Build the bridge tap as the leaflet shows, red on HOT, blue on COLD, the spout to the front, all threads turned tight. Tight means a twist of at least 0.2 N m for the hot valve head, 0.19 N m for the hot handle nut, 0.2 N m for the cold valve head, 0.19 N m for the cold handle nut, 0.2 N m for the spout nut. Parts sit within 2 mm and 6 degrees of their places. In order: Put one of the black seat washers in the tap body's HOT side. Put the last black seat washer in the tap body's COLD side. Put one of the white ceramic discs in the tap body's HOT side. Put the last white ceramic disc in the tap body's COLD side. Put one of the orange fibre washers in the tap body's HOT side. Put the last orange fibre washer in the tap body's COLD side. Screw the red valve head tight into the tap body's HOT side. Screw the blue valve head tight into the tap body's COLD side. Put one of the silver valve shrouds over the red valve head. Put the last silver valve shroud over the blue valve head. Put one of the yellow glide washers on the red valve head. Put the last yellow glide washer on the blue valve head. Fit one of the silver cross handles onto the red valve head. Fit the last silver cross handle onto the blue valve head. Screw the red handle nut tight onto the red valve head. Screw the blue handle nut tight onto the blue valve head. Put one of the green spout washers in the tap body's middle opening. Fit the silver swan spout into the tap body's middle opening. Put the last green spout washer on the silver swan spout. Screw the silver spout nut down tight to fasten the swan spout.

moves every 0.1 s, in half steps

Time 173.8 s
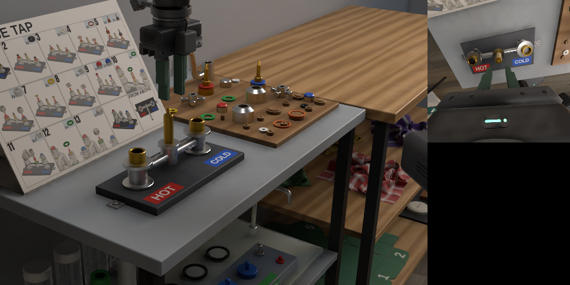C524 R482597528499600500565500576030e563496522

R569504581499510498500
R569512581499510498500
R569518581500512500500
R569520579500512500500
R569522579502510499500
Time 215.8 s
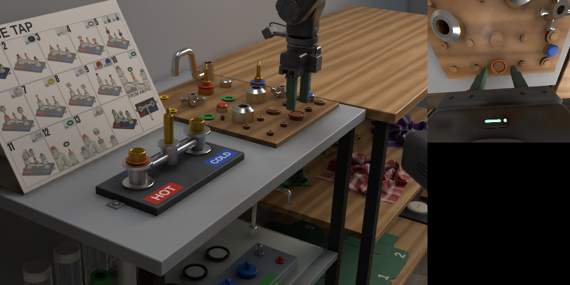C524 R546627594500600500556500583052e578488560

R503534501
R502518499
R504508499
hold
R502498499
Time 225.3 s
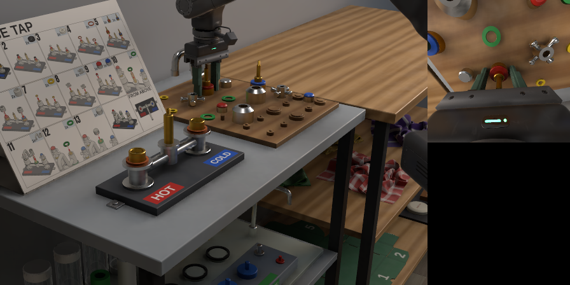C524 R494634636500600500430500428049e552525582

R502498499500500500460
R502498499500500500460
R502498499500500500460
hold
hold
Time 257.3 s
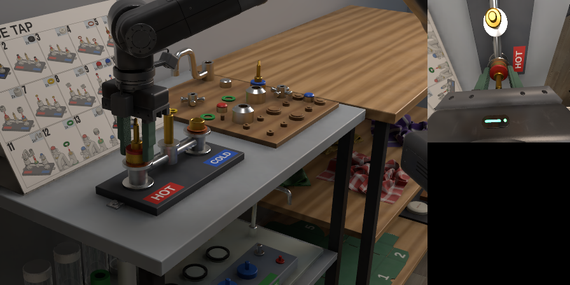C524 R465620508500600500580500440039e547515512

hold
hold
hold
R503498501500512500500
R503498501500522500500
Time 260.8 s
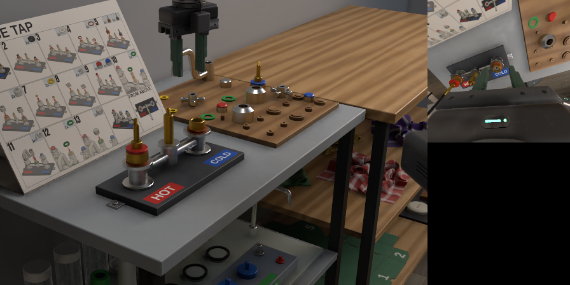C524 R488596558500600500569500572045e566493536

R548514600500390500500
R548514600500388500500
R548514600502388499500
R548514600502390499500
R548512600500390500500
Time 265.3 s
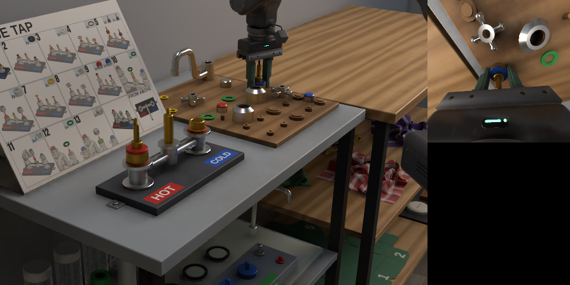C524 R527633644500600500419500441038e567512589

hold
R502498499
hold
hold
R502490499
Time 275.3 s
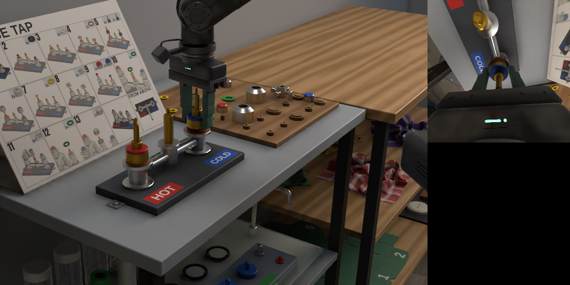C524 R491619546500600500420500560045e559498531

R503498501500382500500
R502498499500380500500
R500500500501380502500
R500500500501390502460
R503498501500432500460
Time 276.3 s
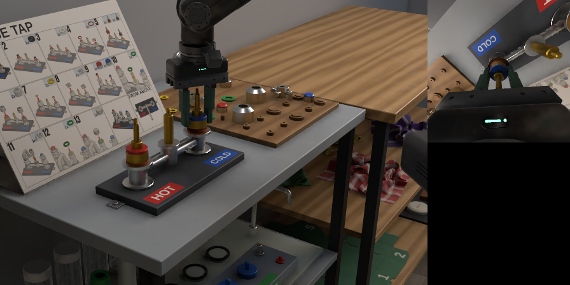C524 R491619546500600500410500456039e559498531

R504498501500552500500
R504500501500596500500
R504500501500616500500
R503500501500620500500
R503500501500620500500
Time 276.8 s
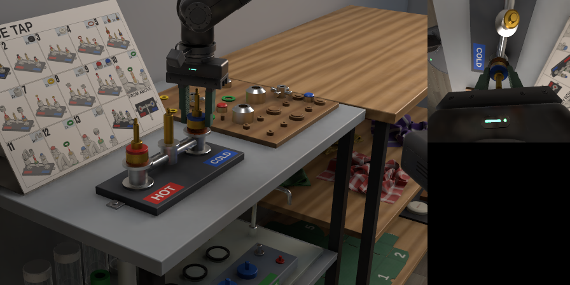C524 R491619546500600500406500534039e559498531

R503500501500620500500
R503500501500620500500
R503500501500620500500
R503500501500620500500
R503500501500620500500
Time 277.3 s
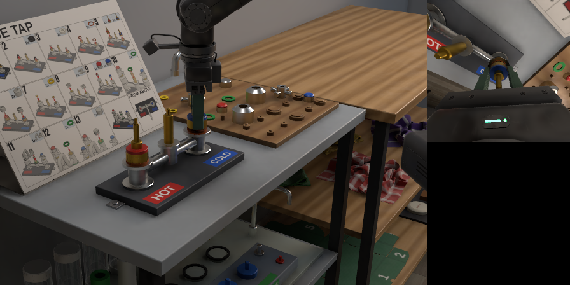C524 R491619545500600500502500600039e559498531

R503500501500620500500
R503498501500620500500
R503498501500620500500
R503498501500620500500
R503498501500618500500
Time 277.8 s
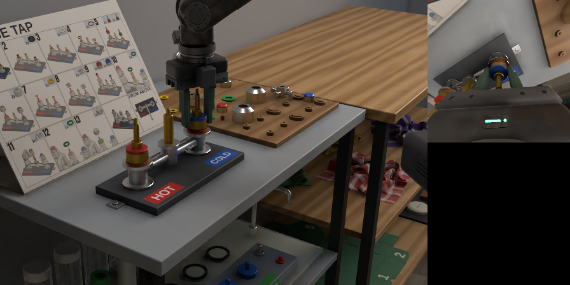C524 R491619545500600500586500551039e559499531

R503498501500618500500
R503498501500620500500
R503498503500620500500
R503498503500620500500
R503498503500620500500
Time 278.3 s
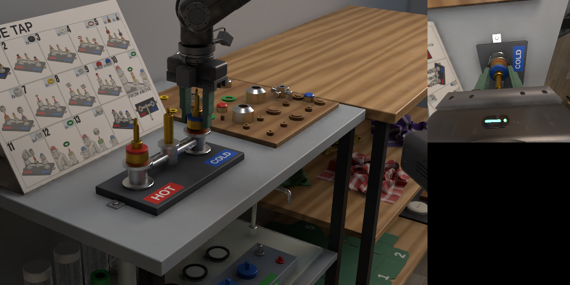C524 R490619545500600500576500435039e559499531

R503498501500620500500
R503498501500610500510
R504498501500570500506
hold
hold
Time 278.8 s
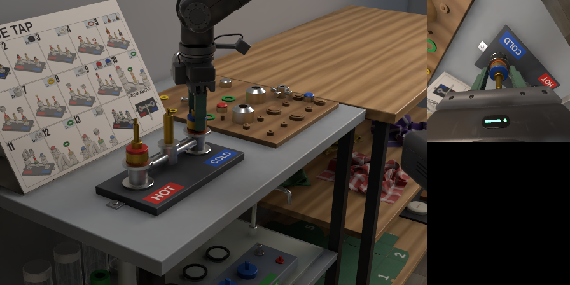C524 R491619545500600500522500402045e559499531

R503498501
hold
hold
hold
hold
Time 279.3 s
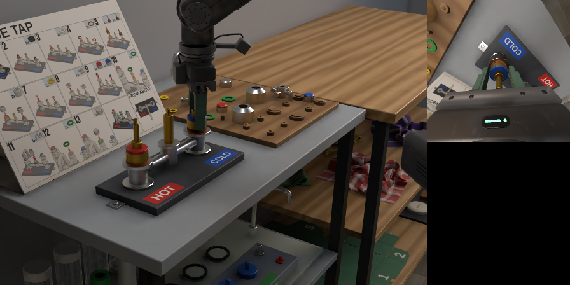C524 R491619546500600500522500403045e559498531

R500500500500450500500
R500500500500400500500
R502498499500382500500
R503498501500382500500
R503498501500382500500
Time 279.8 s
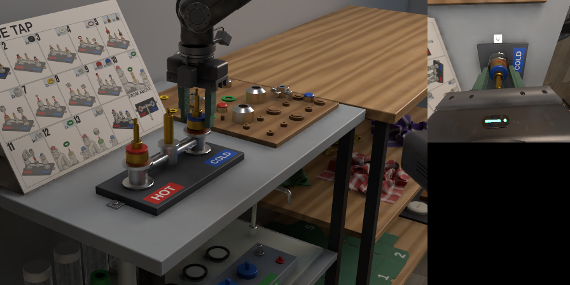C524 R491619546500600500591500459045e559499531

R502498499500382500500
R502498499498380501500
R502500499498380501500
R503500501500380500500
R502498499500380500500
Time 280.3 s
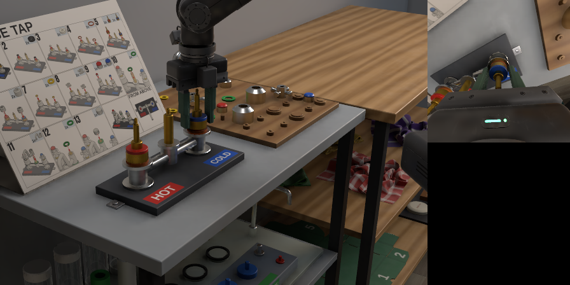C524 R491619545500600500576500565045e559499531

R502498499500382500500
R501498502500382500500
R501500502500380500500
R503500501500380500500
R502498499500382500500
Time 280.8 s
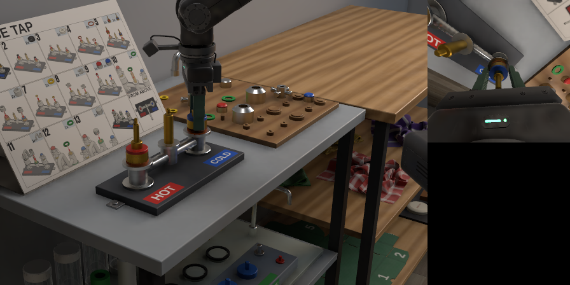C524 R491619546501600500475500597045e559499531

R502498499500382500500
R502498499500380500500
R503498501500380500500
R503498501500380500500
R503500501500382500500
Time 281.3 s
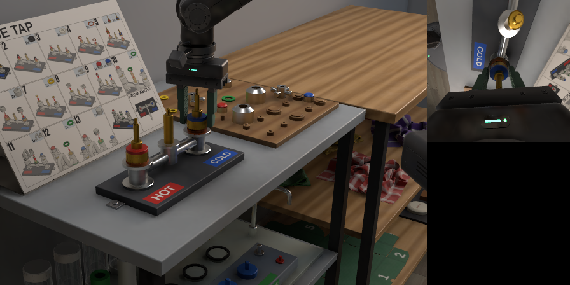C524 R491619546500600500402500519045e559499531

R500500500500382500500
R500498500500388500460
R502498499500430500460
R503498501498476501460
hold
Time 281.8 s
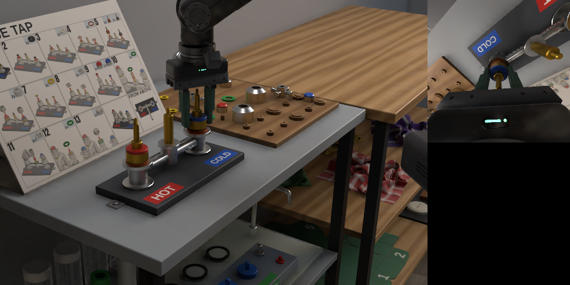C524 R491619545500600500410500456038e559499531

R503498501500500500462
hold
R503498501500508500500
R503498501500550500500
R503500501500596500500
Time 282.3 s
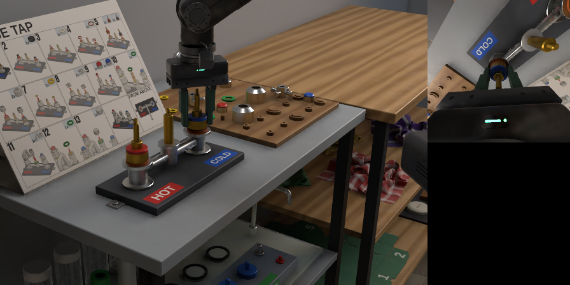C524 R491619545500600500402500480039e559499531

R503500501500616500500
R503500501500618500500
R503500501500618500500
R503500501500620500500
R503500501500620500500
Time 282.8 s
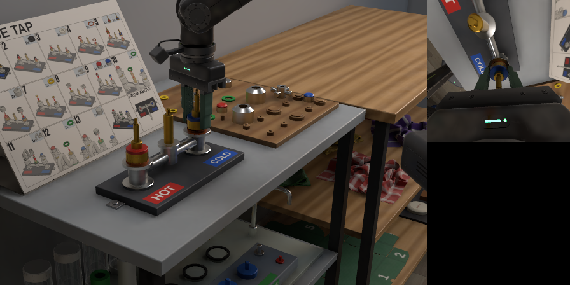C524 R490619545500600500439500580039e559499531

R503500501500620500500
R503500501500620500500
R503500501500620500500
R504500501500620500500
R504500501500618500500
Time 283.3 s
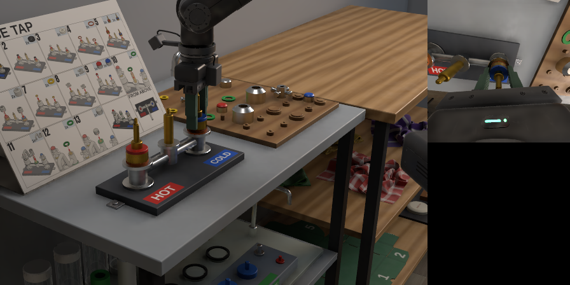C524 R490619545500600500546500589039e559499531

R504500501500618500500
R504500499500620500500
R502500499500620500500
R502500499500620500500
R502498499498620501500
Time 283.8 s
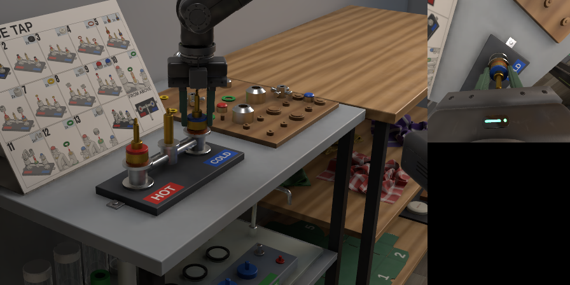C524 R491619546500600500600500508039e559499531

R502498499498618501500
R502498499500618500500
R502498499500620500500
R502498499500620500500
R502498499500612500510
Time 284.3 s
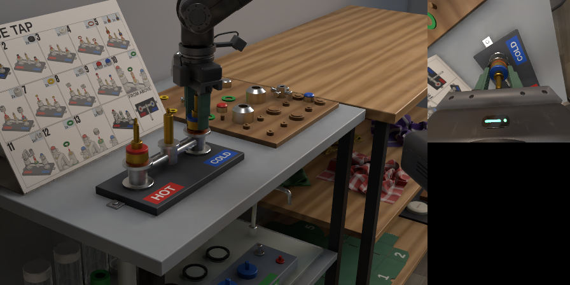C524 R491619545500600500541500409039e559499531

R502498499500570500507
R502498499500524500500
hold
hold
hold
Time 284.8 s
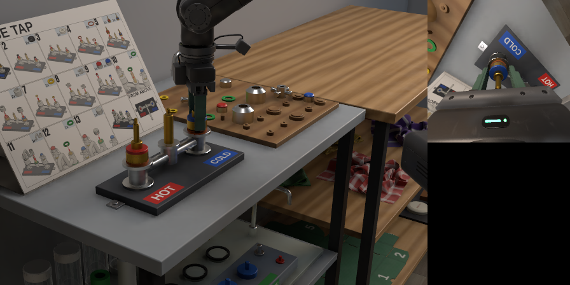C524 R491619545500600500522500402046e559499531

hold
R503500501
hold
hold
hold
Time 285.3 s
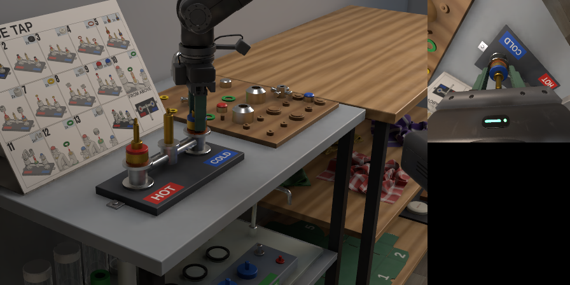C524 R491619545500600500522500402046e559499531

R500498500500450500500
R500498500500400500500
R503498501500384500500
R503500501500382500500
R503500501500380500500
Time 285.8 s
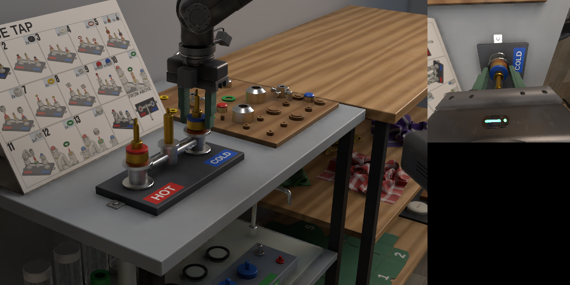C524 R491619546500600500591500459046e559499531

R502498499500380500500
R502498499498382501500
R502498499498382501500
R503500501500380500500
R503498501500380500500
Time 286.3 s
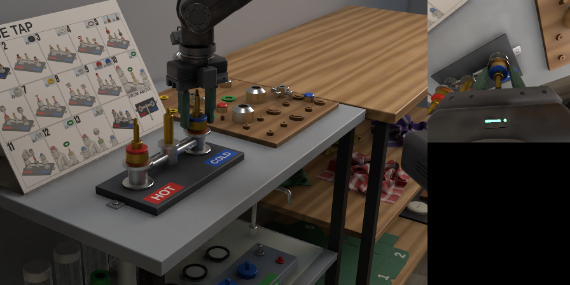C524 R491619545500600500576500564046e559499531

R502498499500380500500
R500498500500380500500
R502500499500382500500
R503500501500382500500
R503498501500380500500
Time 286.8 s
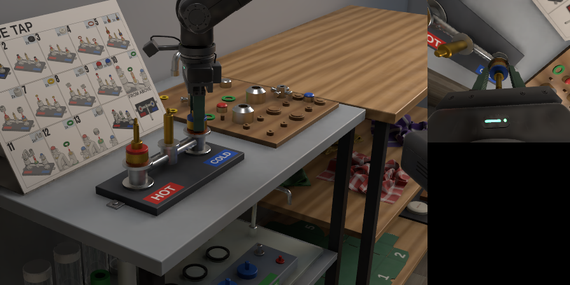C524 R491619545501600500475500597046e558499531

R503498501500380500500
R502498499500382500500
R500498500501382502500
R500498500501380502500
R503500501500380500500
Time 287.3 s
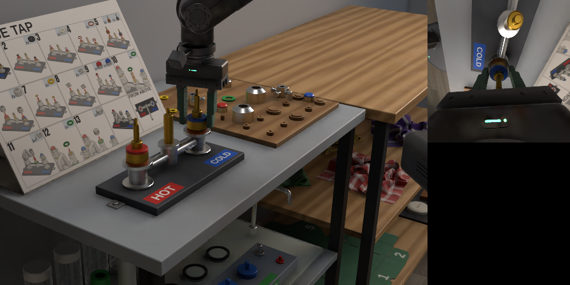C524 R491619545500600500402500519046e559499531

R503500501500380500500
R503500501500390500460
R502498499500432500460
R502498499500476500460
R502498499500496500500
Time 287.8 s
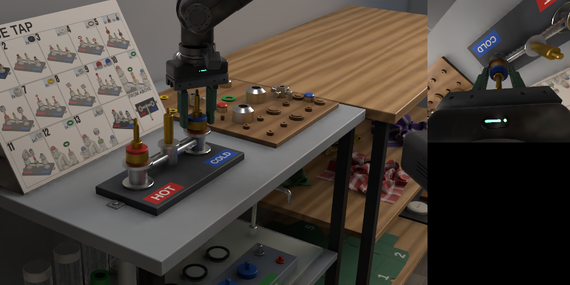C524 R491619545500600500410500456039e559499531

hold
R503498501500500500490
R503498501500508500490
R503498501500550500490
R503498501500594500500
